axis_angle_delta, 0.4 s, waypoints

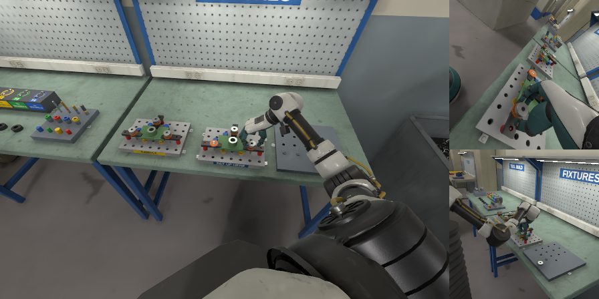R 453 -402 950, 0 0 -100, 60 80 -1, 36, tips 15 21 124, 24 72 126, 6 72 125, -10 41 65, -21 39 59. Base. Head -30 50. Camera 58 -44 1535, 56 -32 -77, -50 -87 0

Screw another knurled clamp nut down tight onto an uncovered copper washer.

position: 0.1 0.2 0.1; rotation: 0.02 0.01 1.00 31.3; gripper: 1.2; thumb: 0.0 0.8 0.0; index: 0.0 -1.0 0.0; middle: 0.0 -0.9 0.0; ring: 0.0 -0.1 0.1; little: 0.0 0.0 0.0
base: 0.0 0.0 0.0
